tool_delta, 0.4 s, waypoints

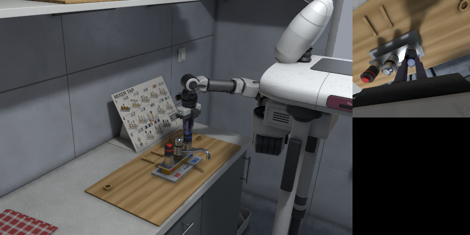R 69 642 1379, 0 100 0, 69 0 72, 20. Base. Camera 801, 1 39 92, 100 -3 0

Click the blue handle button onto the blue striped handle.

R500500497500500500512
